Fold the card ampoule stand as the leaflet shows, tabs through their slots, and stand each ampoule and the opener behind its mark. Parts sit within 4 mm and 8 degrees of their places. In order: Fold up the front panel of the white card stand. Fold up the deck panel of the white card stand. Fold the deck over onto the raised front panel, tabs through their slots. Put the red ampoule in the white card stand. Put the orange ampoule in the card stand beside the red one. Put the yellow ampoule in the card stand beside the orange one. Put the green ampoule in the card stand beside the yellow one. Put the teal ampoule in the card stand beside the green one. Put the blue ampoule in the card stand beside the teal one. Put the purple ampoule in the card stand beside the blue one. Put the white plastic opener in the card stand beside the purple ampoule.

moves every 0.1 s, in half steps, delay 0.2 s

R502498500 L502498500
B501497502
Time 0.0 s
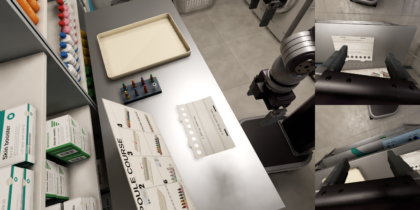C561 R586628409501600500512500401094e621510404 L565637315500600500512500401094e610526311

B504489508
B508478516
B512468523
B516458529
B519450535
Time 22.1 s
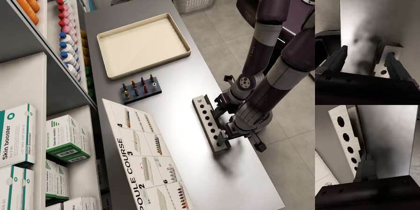C561 R545692338466594492591535523000e574581381 L558691311500600500403500475094e581570328

hold
L498500500
L494502501
hold
L498500502
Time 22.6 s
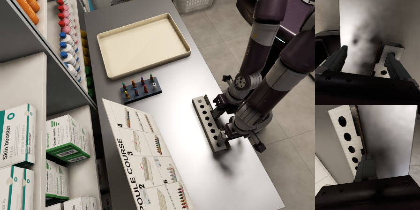C561 R545692338468595492592532523000e573580381 L558692310500600500403500475094e581570328

hold
hold
hold
R496500503502500489500
R494500501504500479500 L502500502
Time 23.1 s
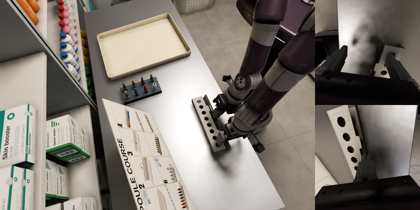C561 R545692338468595492592532523000e573580381 L557692310500600500403500475094e580571328

R494500501504500479500
R496500501503500483500
R498502502502500487500
R498502502502500489500 L503498504
R498502502501500492500
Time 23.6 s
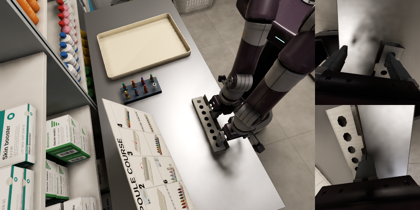C561 R544691337482598496595519524000e568580381 L557692310500600500403500475094e580571328

R498502502501500492500 L500498502
R498502502501500492500 L500498502
R498502500500500490500
R498502500500500490500 L502496502
R498502502501500492500
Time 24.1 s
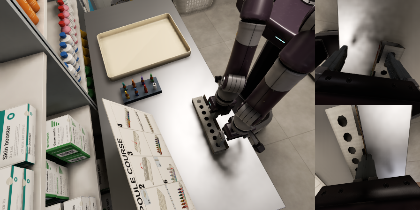C561 R543691337490599498596511524000e565581381 L557692310500600500403500475094e580570328

R498502502501500492500
R498502502501500492500
R498502502500500490500
R498502502500500490500 L500500502
hold
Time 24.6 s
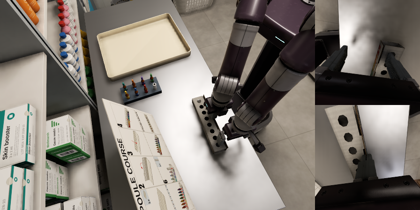C561 R543691337498600500597502524000e562583382 L557691310500600500403500475094e580570328

hold
hold
L503492504
L501484504
L481484497
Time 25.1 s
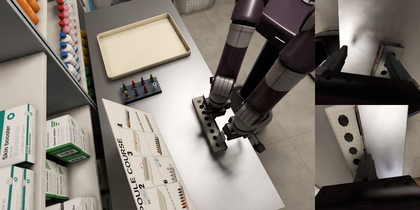C561 R543691337502600501597498524000e561584382 L557691310500600500403500475094e580570328

L460490491
L447498489
L447502489
L460508493
L475516495
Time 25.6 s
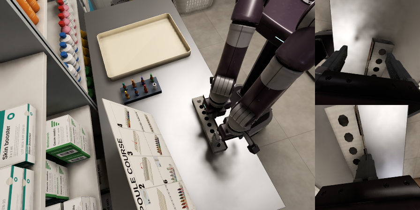C561 R543691337502600501597498524000e561584382 L550689309500600500403500475094e578571329

L487522498
L494522501
L498514502
hold
hold
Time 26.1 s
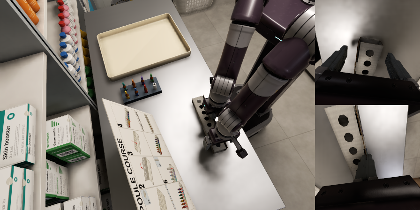C561 R543691337502600501597498524000e561584382 L544694307501600500403501475094e575578329

hold
L500498502500502500460
L500498502500502500460
L500498502500500500467
hold
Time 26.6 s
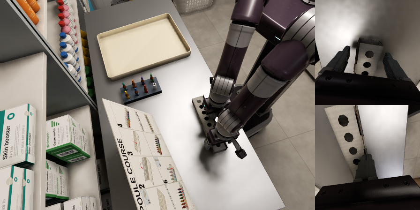C561 R543691337502600501597498525000e561584382 L544695307500600500403500476067e575578329

hold
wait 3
R500502502498500498521 L500498502498500500511
hold
R500502502
R500502502500500500500
